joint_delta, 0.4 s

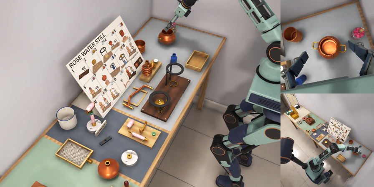R joints 19 51 -14 79 46 33 119, 688 -274 135, 48 1 -88, 0 -100 -1, 133. Torso joints 342. Base. Camera 108 1176 1167, 33 -59 -74, -88 -48 -1

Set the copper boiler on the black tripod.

R505534513484511476487467 B500500500
